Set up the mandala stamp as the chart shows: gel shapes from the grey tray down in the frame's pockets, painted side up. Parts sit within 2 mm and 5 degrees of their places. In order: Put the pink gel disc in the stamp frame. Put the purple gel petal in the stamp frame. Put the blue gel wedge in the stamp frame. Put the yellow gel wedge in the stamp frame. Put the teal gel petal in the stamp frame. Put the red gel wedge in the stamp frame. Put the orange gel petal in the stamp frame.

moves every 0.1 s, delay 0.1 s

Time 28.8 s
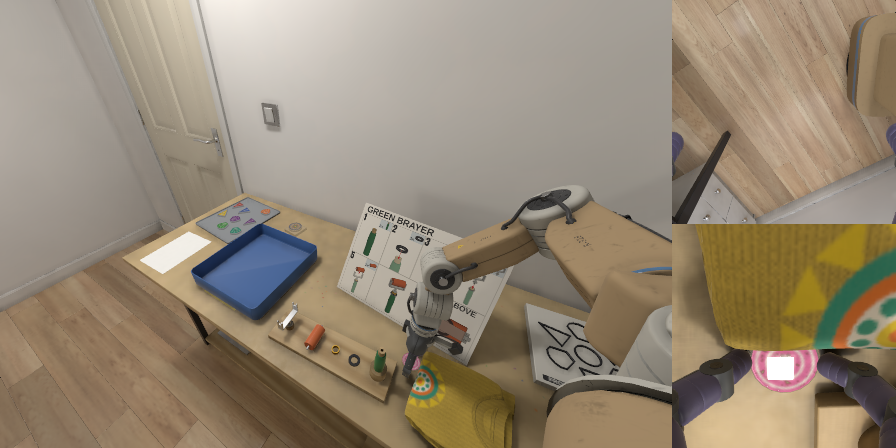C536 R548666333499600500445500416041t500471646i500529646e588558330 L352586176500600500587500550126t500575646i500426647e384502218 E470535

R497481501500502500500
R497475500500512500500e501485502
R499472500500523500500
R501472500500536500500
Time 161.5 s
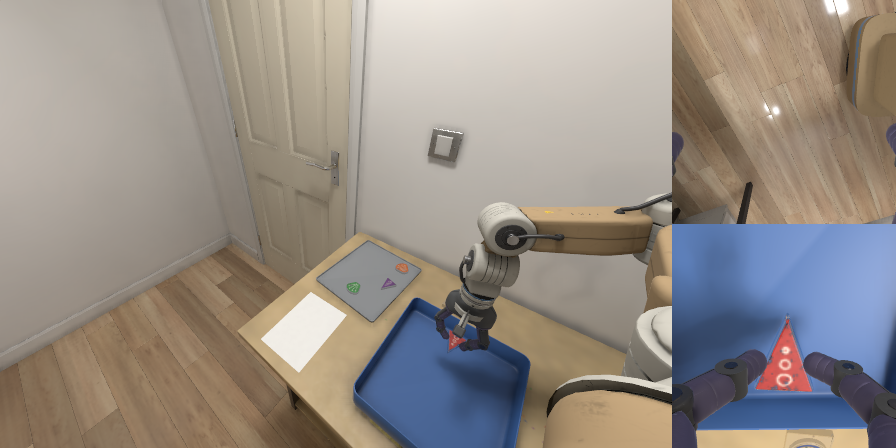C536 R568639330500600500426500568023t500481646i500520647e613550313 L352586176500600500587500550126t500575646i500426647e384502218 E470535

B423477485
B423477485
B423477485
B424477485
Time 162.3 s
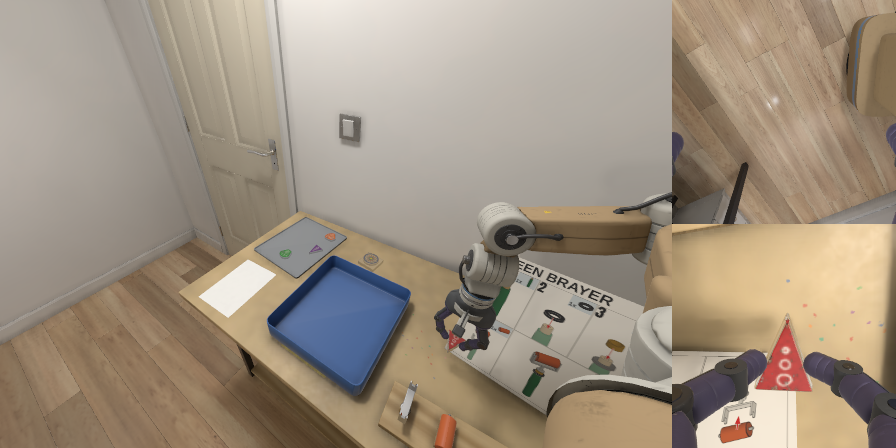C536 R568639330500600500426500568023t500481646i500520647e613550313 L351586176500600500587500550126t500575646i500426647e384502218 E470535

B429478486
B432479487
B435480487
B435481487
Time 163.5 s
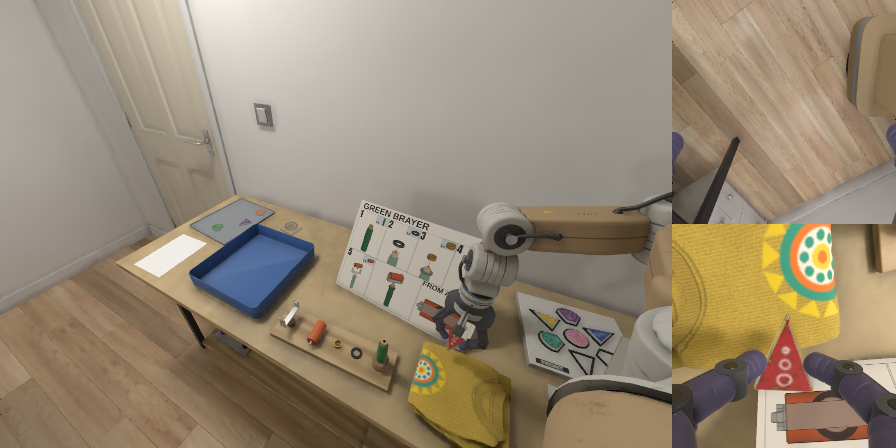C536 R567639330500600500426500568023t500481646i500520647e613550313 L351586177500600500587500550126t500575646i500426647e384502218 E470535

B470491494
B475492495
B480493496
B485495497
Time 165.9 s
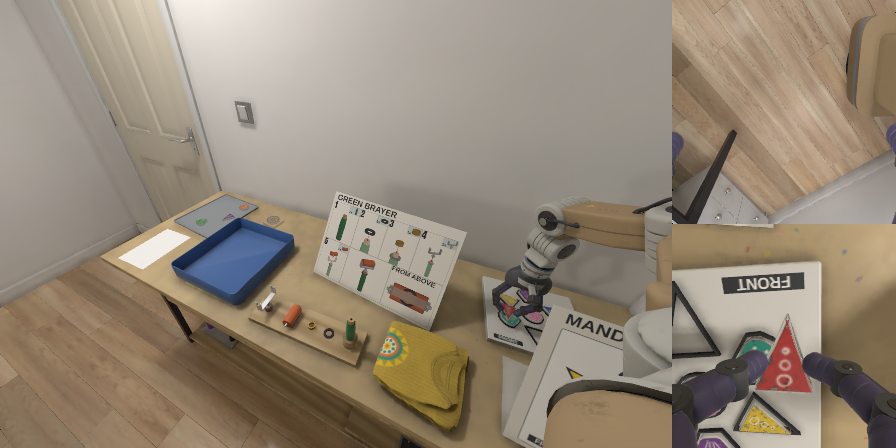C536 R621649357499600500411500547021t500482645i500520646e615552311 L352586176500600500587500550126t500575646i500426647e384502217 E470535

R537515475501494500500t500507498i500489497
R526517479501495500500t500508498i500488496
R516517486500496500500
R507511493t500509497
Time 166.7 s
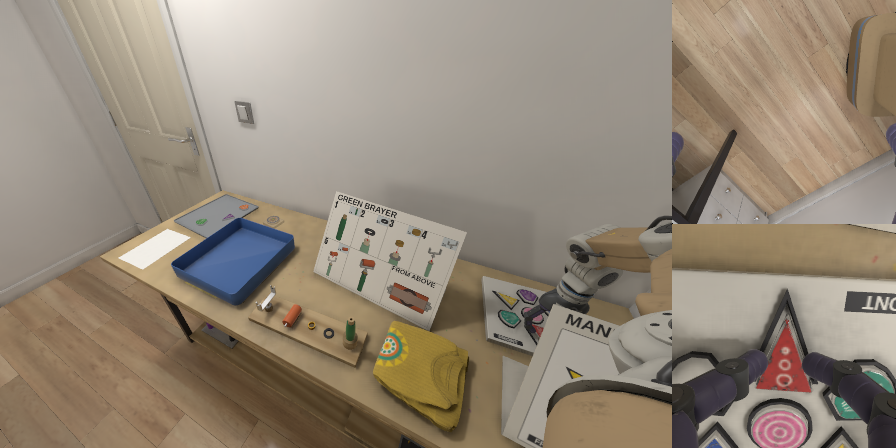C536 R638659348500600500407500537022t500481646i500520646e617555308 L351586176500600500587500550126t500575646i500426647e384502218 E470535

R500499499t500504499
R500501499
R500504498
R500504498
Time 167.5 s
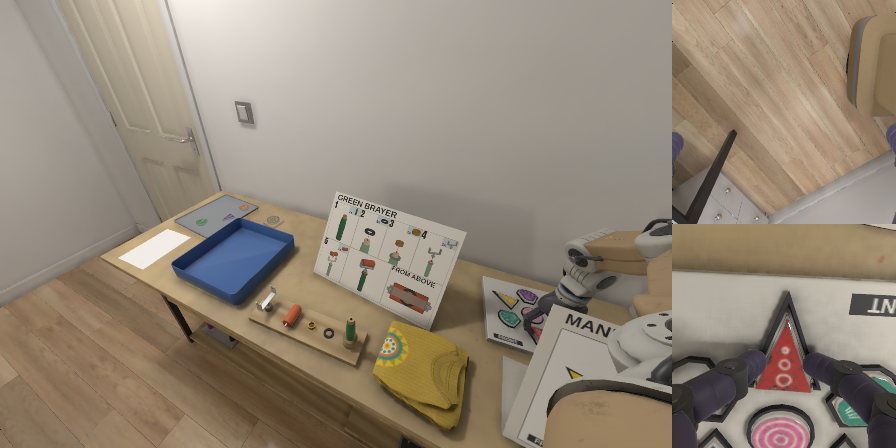C536 R638661348500600500407500537023t500481646i500520646e616556308 L351586176500600500587500550126t500575646i500426647e384502218 E470535

Rt500502499i500497499
Rt500501500i500499500
Rt500498500i500502500
Rt500496500i500505500
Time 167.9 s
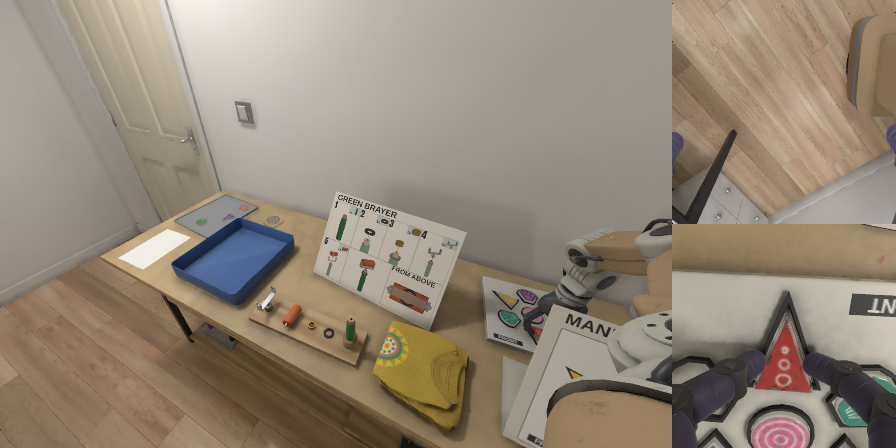C536 R638661348500600500407500537024t500480646i500520646e616556308 L351586176500600500587500550126t500575646i500426647e384502218 E470535

Rt500494499i500506500
Ri500505500
Rt500498500i500502500
hold
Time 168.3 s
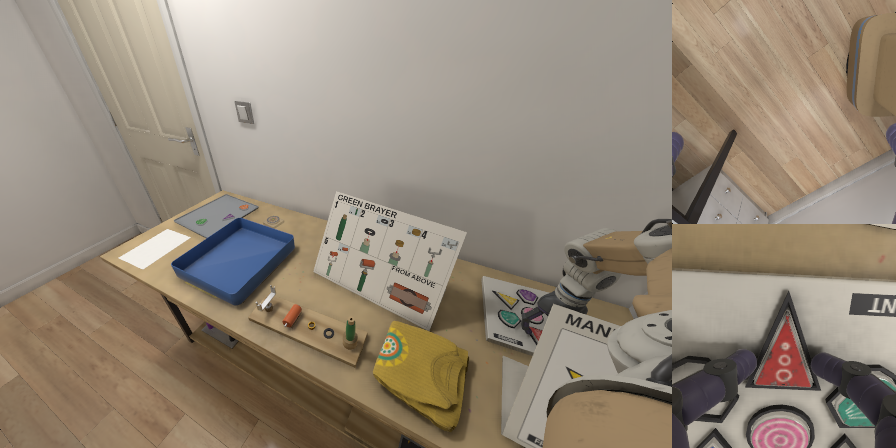C536 R638661348500600500407500537035t500474646i500526646e616557308 L351586176500600500587500550126t500575646i500426647e384502218 E470535

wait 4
R500498498
hold
hold
hold
R500492499t500490500i500510500
R498485500
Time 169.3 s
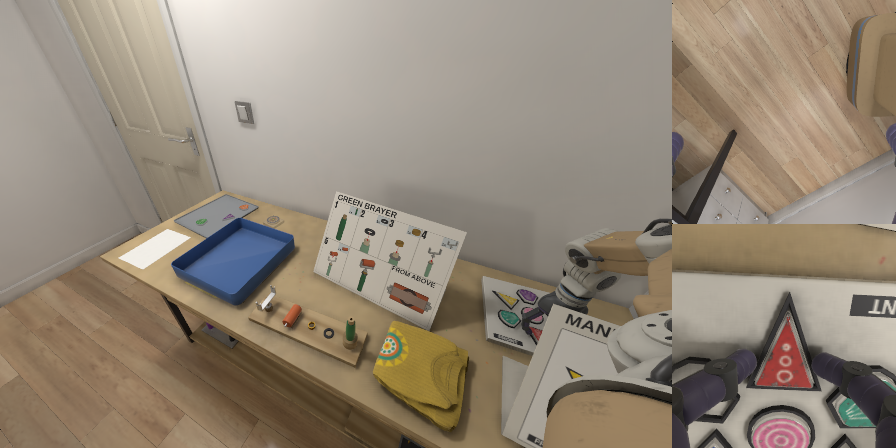C536 R638661347500600500407500537036t500474646i500526646e616556308 L351586176500600500587500550126t500575646i500426647e384502218 E470535

R492476504500503500500t500492500
R484472510500507500500
R472475517500510500500
R460481522500512500500
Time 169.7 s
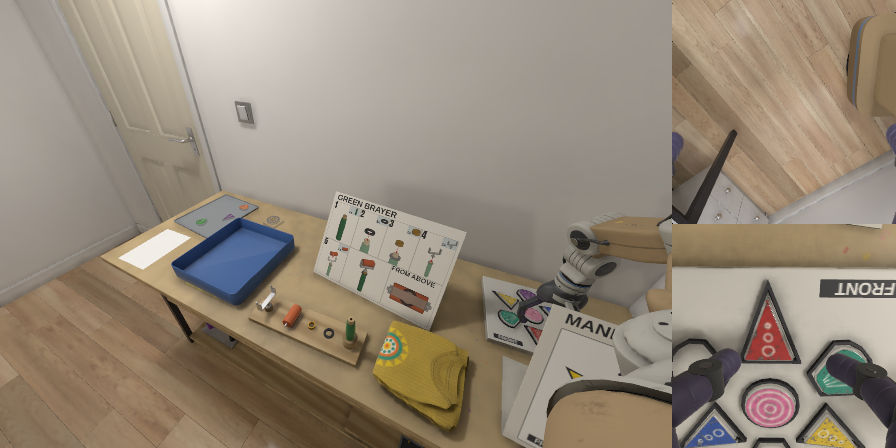C536 R634652351500600501410500543055t500464646i500535646e618552307 L351586176500600500587500550126t500575646i500426647e383502218 E470535

R452488516499513500500
R448492505499513500500
R448493492500513501500
R449493484501513501500
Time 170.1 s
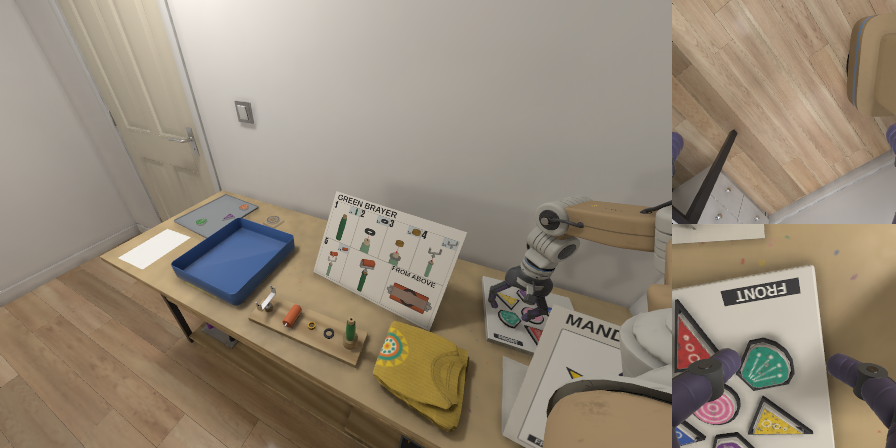C536 R614647356501600500419501559055t500464646i500536646e616551309 L352586176500600500587500550126t500575646i500426647e384502217 E470535

R452492478500513501500
R451490476500513501500
R451489475499511501500
R452488477499509501500
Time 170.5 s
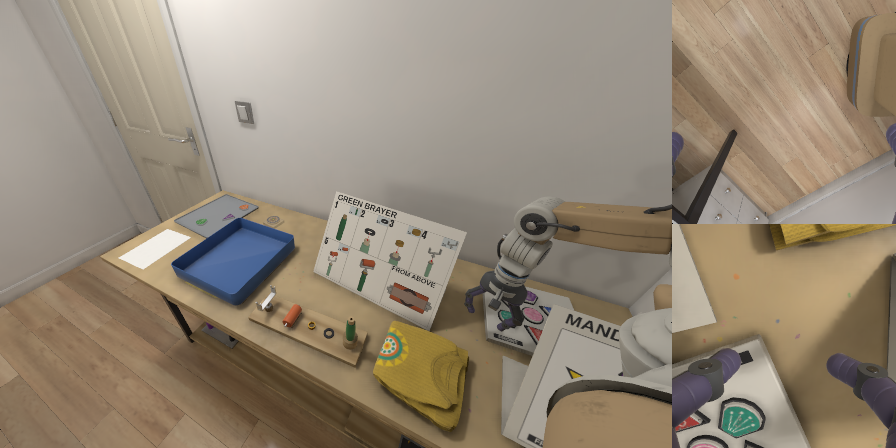C536 R594644348500600501431500572055t500464646i500536646e618549307 L352586176500600500587500550126t500575646i500426647e384502218 E470535

R454487479
R457485480e490501513
R465486483e489500514
R474488488500500500500
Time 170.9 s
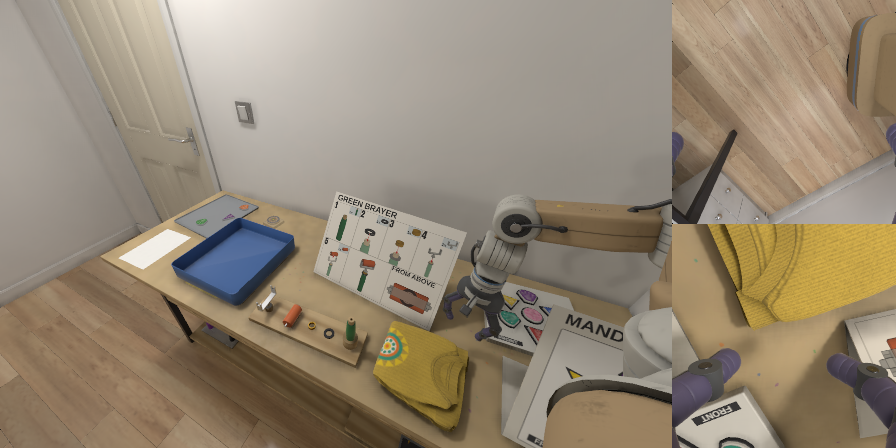C536 R576639339500600501435500576055t500464646i500536646e616550310 L352586176500600500587500550126t500575646i500426647e384503218 E470535

R487494493
hold
hold
R501499499
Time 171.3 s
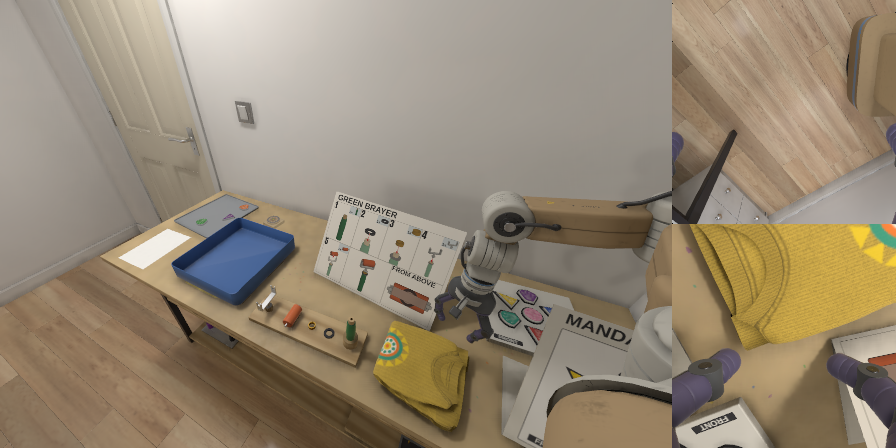C536 R571637337500600501435500576055t500464646i500536646e614550313 L352586176500600500587500550126t500575646i500426647e384502218 E470535

hold
B501500500
B503501501
B507502502
B510503503
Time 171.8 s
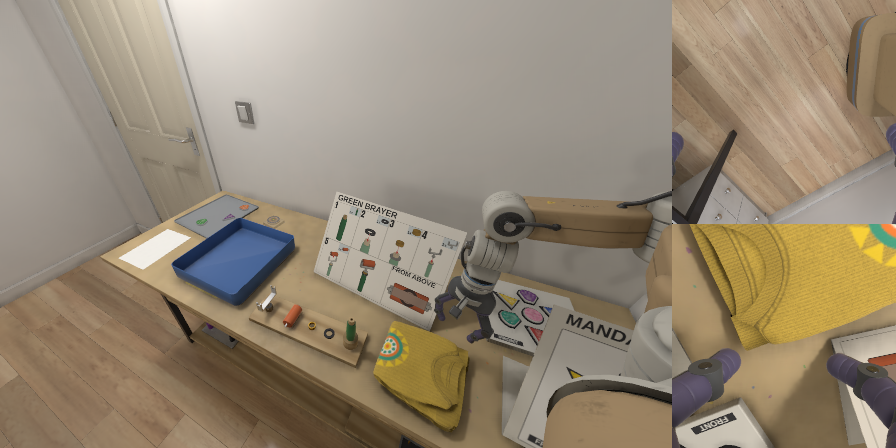C536 R571637337500600500435500576055t500464646i500536646e613550313 L352586176500600500587500550126t500575646i500426647e384502218 E470535

B512503503
B515504504
B518505505
B521506506
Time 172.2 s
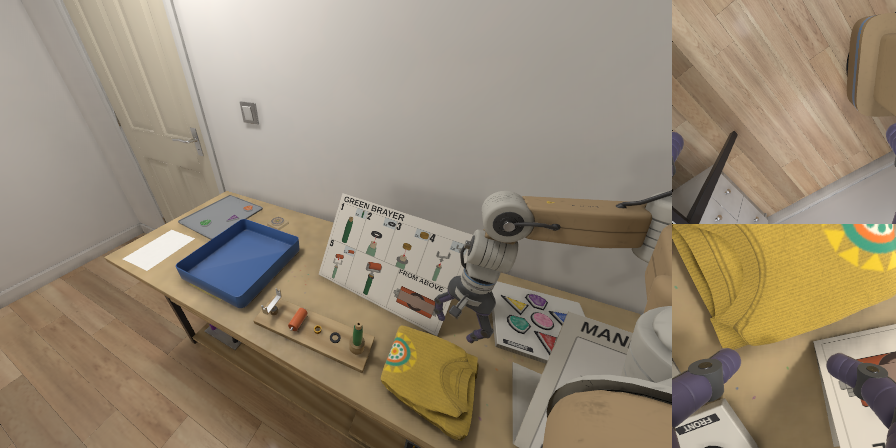C536 R571637337500600500435500576055t500464646i500536646e613550313 L351586176500600500587500550126t500575646i500426647e384502218 E470535

B524506506
B527507507
B529508508
B532508509
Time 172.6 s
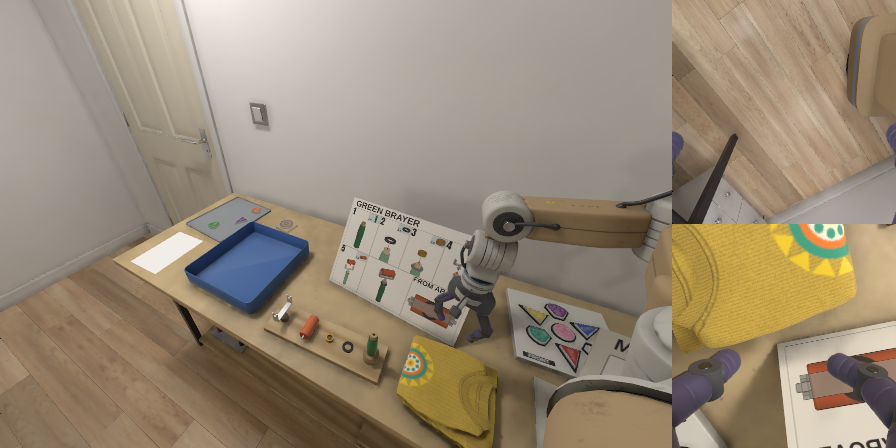C536 R571637337500600500435500576055t500464646i500536646e613550313 L351586177500600500587500550126t500575646i500426647e384502218 E470535

B533509509
B536510510
B538510510
B541511511
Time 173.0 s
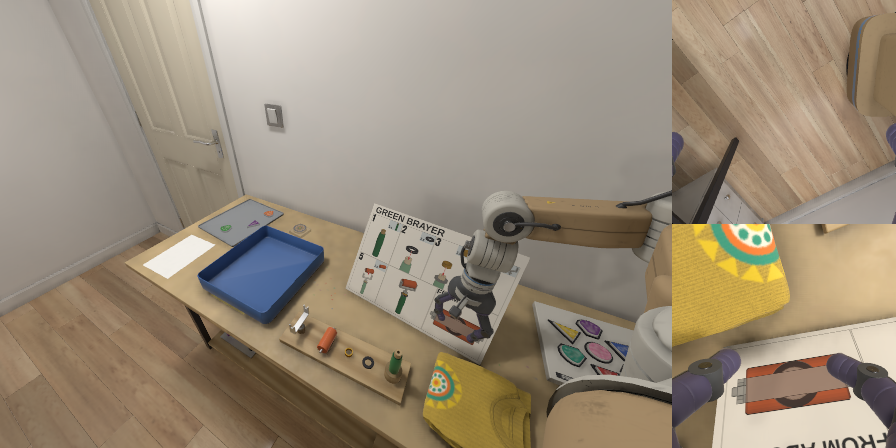C536 R571637337500600500435500576055t500464646i500536646e613550313 L351586176500600500587500550126t500575646i500426647e384502218 E470535

B542511511
B544512512
B545513513
B547513513
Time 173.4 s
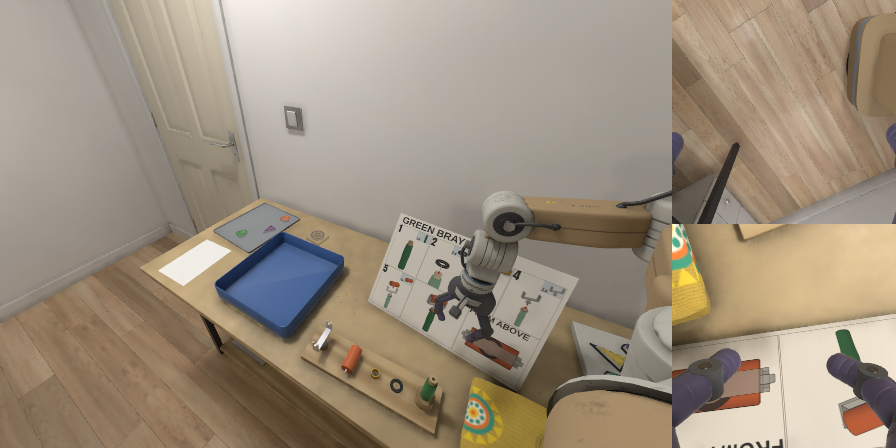C536 R571637337500600500435500576055t500464646i500536646e613550313 L351586176500600500587500550126t500575646i500426647e384502218 E470535

B549513513
B550514514
B552514514
B553515514
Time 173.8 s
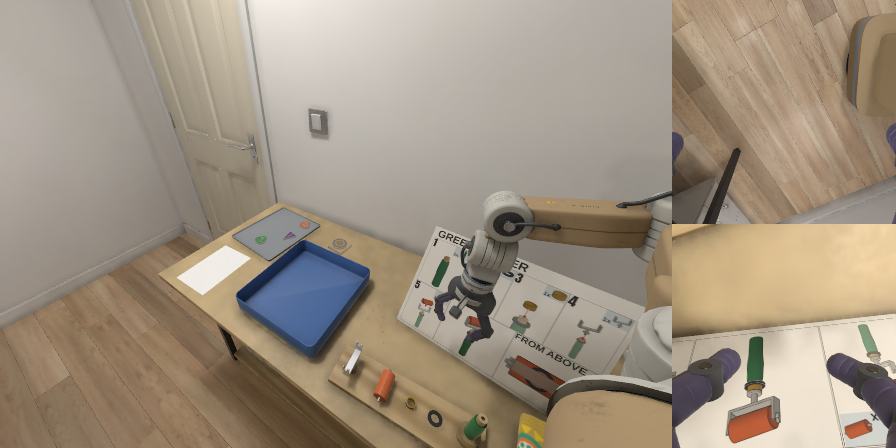C536 R571637337500600500435500576055t500464646i500536646e613550313 L352586176500600500587500550126t500575646i500426647e384502218 E470535

B554515515
B554515515
B554515515
B556515515
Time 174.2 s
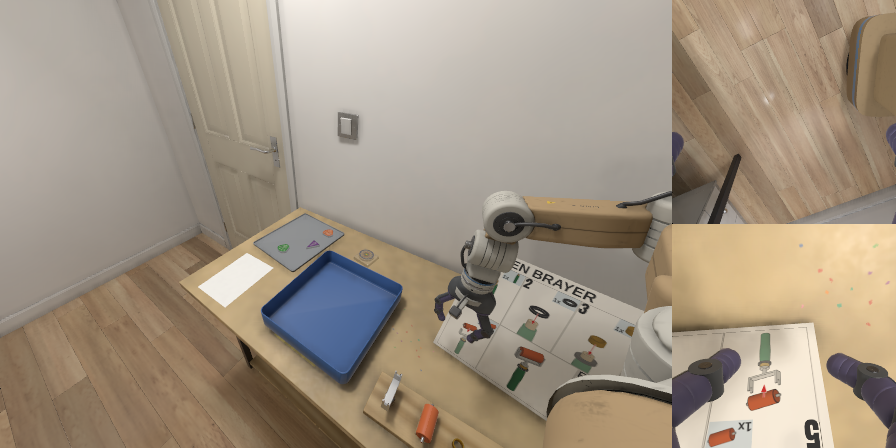C536 R571637337500600500435500576055t500464646i500536646e614550313 L352586176500600500587500550126t500575646i500426647e384502218 E470535

B557516515
B555515515
B556515515
B556515516
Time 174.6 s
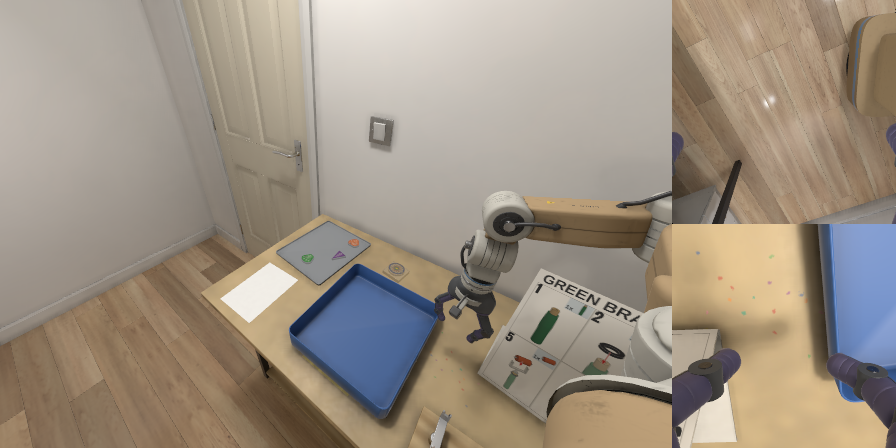C536 R571637337500600500435500576055t500464646i500536646e614550312 L352586176500600500587500550126t500575646i500426647e384502217 E470535

B556516516
B556516515
B555515514
B553514514
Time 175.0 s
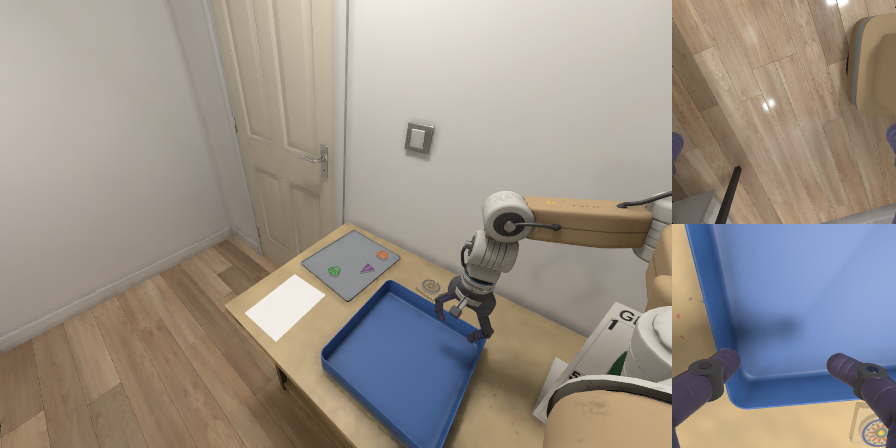C536 R571637337500600500435500576055t500464646i500536646e613550313 L352586176500600500587500550126t500575646i500426647e384502218 E470535

B552515515
B552515515
B552514514
B549513513
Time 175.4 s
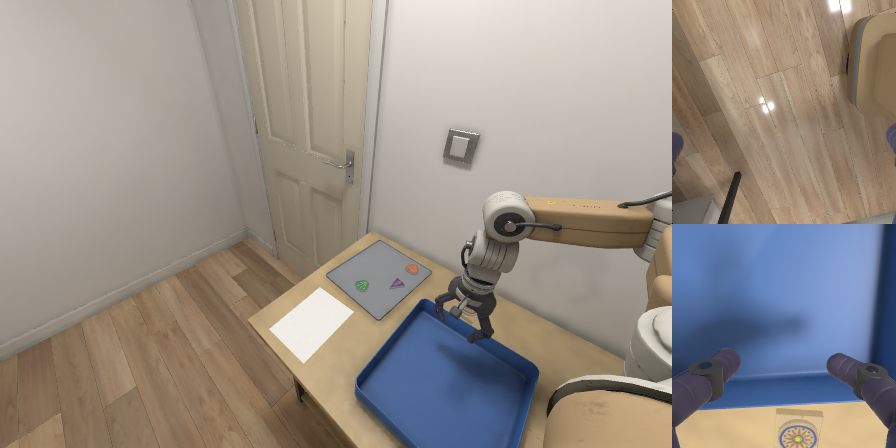C536 R571637337500600500435500576055t500464646i500536646e613550313 L352586176500600500587500550126t500575646i500426647e383502218 E470535

B547513513
B546513513
B546512512
B543511511
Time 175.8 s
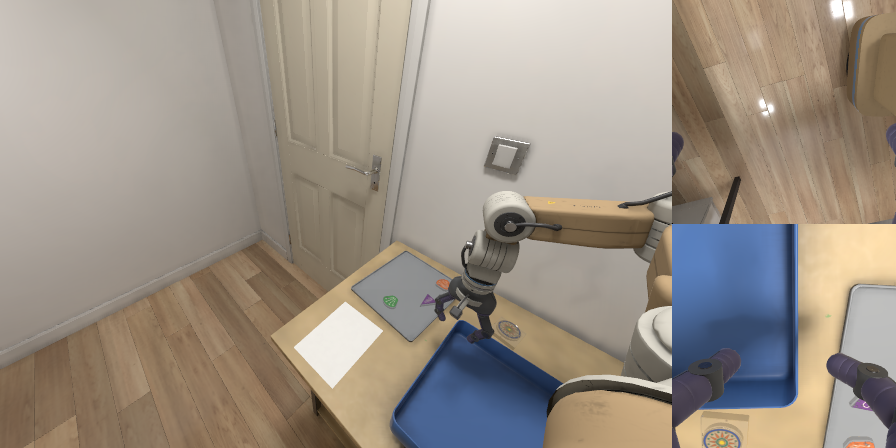C536 R571637337500600500435500576055t500464646i500536646e613549313 L352586176500600500587500550126t500575646i500426647e384502218 E470535

B541511511
B538511511
B537511510
B535510510
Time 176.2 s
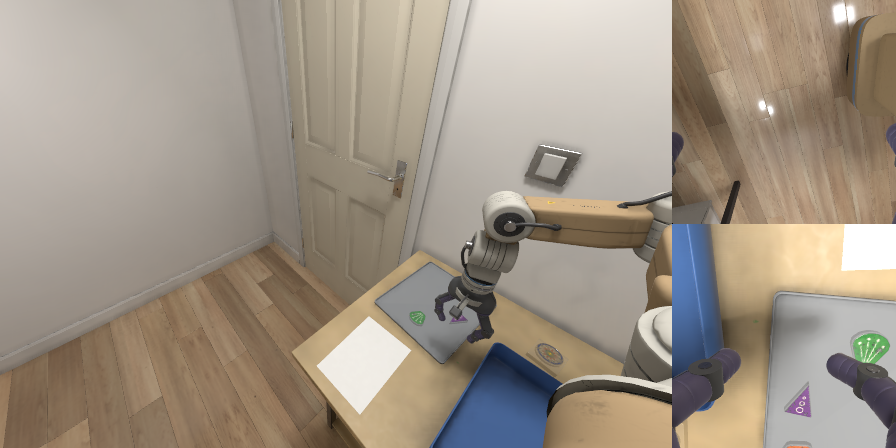C536 R571637337500600500435500576055t500464646i500536646e614549312 L352586176500600500587500550126t500575646i500426647e384502217 E470535

B532508509
B530508508
B527507507
B525507507
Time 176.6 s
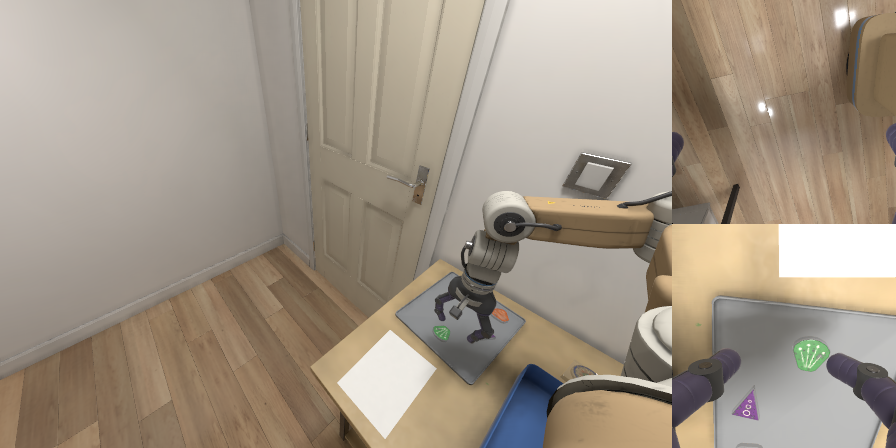C536 R571637337500600500435500576055t500464646i500536646e614549312 L352586176500600500587500550126t500575646i500426647e384502217 E470535

B522506506
B519505505
B517504504
B513503504
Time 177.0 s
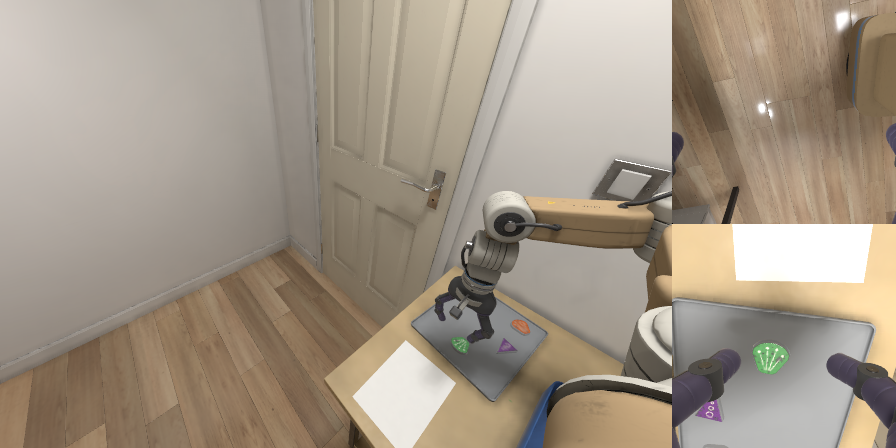C536 R571637337500600500435500576055t500464646i500536646e614549312 L352586176500600500587500550126t500575646i500426647e384502217 E470535

B511503503
B508502502
B505502501
hold
